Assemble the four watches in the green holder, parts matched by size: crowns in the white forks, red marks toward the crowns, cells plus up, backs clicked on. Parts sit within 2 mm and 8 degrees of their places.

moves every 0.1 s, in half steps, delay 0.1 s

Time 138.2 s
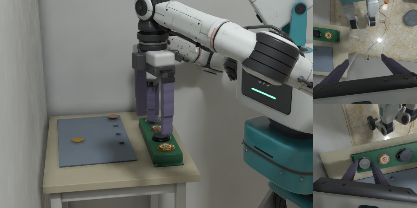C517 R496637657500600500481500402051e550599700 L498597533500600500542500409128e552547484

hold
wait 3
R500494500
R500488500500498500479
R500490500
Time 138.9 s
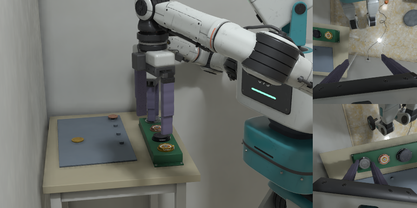C517 R496636657500600500481500402047e550599700 L498597534500600500542500409128e552547484

hold
hold
hold
hold
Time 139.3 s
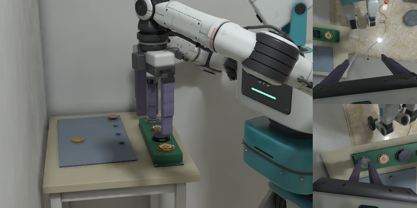C517 R496635657500600500482500402026e549599700 L498597534500600500542500409128e552547484

hold
R500508500
R500514500
hold
hold
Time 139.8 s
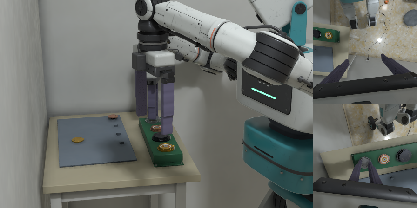C517 R496636657500600500482500402026e550599700 L498597533500600500542500409128e552547484

hold
R500512500
R500518500
R500524500
R500530500
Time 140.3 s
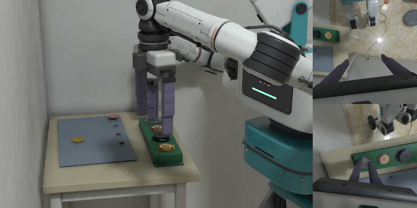C517 R496637657499600500482500402026e550599700 L498597533500600500542500409128e552547484

R500530500
hold
hold
R500508500
R498488502
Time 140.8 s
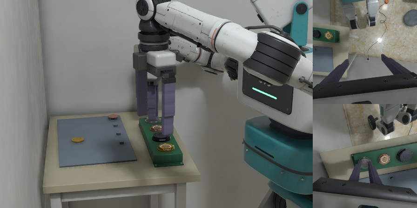C517 R496637657499600501482501402026e550599700 L498597533500600500542500409128e552548484

R483482511498504500500
R466484524500506500516
R445492538500510500500
R429498547500512500500
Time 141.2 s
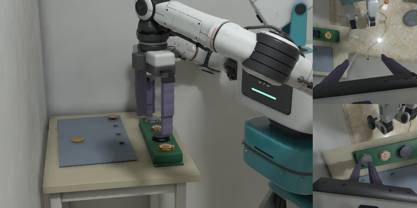C517 R492634660500600500479500402026e547598700 L498597533500600500542500409128e552548484

R418502557500514502500
R412508560502514502500
R416514557502514502500
R426518551502512502500
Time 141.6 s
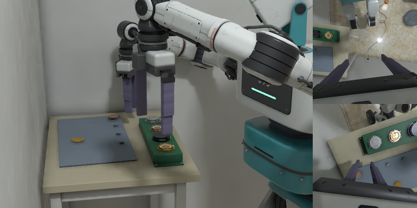C517 R475634672501600499470500405042e540593699 L498597534500600500542500409128e552547484

R441518540502510502500
R456514529502508502500
R477508516
hold
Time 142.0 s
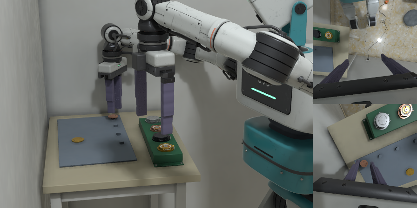C517 R462638681501600500462500407042e533588697 L498597534500600500542500409128e552547484

hold
hold
hold
R498518500
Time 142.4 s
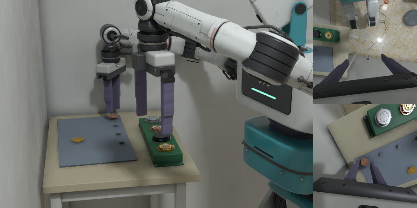C517 R461638681500600500462500408042e533587697 L498597533500600500542500409128e552547484

R498532500
R500528500
R502514500
hold
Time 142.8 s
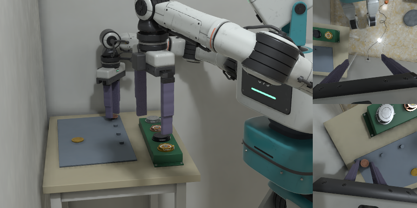C517 R461643681500600500462500408042e533588697 L498597534500600500542500409128e552547484

R500502500
R498502500500500500488
R500500500
hold
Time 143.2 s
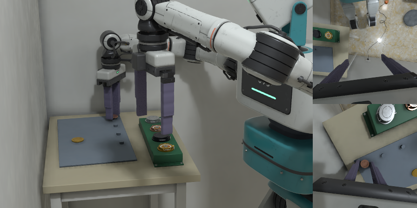C517 R461644682500600500462500408042e533588697 L498597534500600500542500409128e552547484

hold
hold
hold
R500484500
R502470496
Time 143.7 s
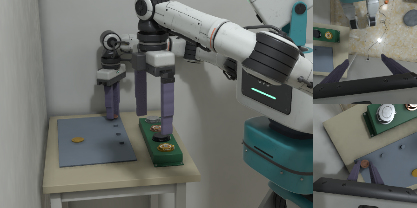C517 R461644682500600500462500408033e534588697 L498597534500600500542500409128e552547484

R515462483500494500500
R530462466500488500500
R546466447500482500500
R561472430500476500500
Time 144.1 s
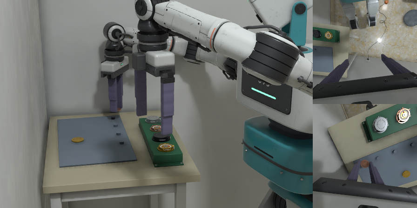C517 R466635676499600500468500405033e534589697 L498597534500600500542500409128e552547484

R569480420498474498500
R576488415498472498500
R578494411500470498500
R576498411498470498500
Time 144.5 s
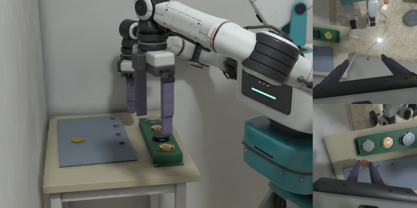C517 R481631658499600501488500401033e538593698 L498597534500600500542500409128e552547484

R572502419498472498500
R565502428498474498500
R550500443498480496500
R535500458498486496500
